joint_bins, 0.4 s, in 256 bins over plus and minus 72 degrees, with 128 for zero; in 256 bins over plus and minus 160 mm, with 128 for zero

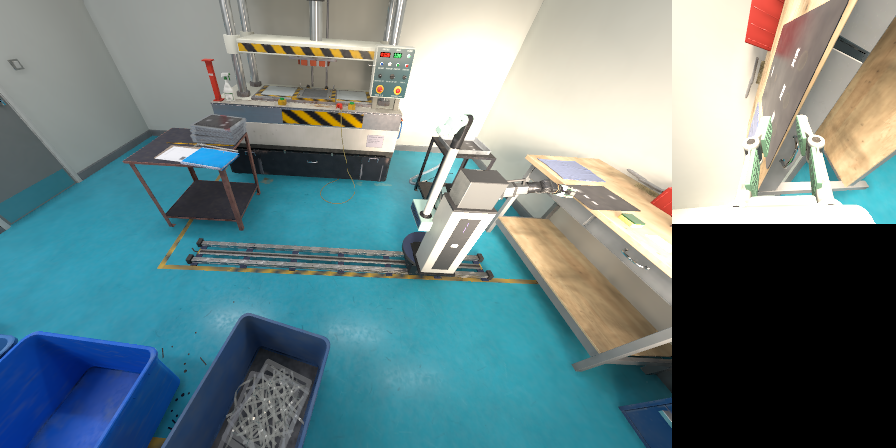R joints 100 107 53 50 25 -32 -136, -31 -752 922, 5 -98 -21, -39 18 -90, 32. Torso joints 312. Base. Camera -1320 864 1744, 72 -2 -69, 2 -100 5

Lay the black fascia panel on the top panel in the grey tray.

127 118 131 131 163 149 121 85 128 128 128 128
